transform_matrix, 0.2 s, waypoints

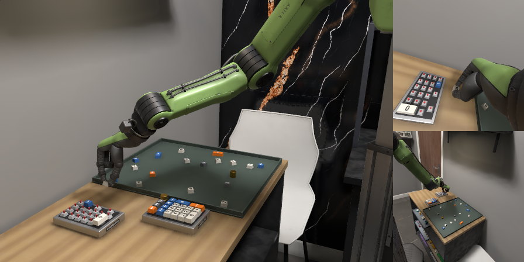R 441 -526 79, 22 3 -98, 25 -97 3, 3, tips 15 33 124, 16 59 125, 6 44 67, -10 41 59. Base. Camera 830 326 500, -59 -75 -31, -79 62 1
matrix: 0.944 0.247 0.217 0.441 0.248 -0.968 0.025 -0.526 0.216 0.030 -0.976 0.079; gripper: 0.003; thumb: 0.015 0.033 0.124; index: 0.016 0.059 0.125; middle: 0.006 0.044 0.067; ring: -0.010 0.041 0.059
base: 0.000 0.000 0.000

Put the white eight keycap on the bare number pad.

matrix: 0.922 0.325 0.209 0.492 0.319 -0.946 0.064 -0.507 0.218 0.008 -0.976 0.076; gripper: 0.000; thumb: 0.016 0.039 0.123; index: 0.017 0.054 0.123
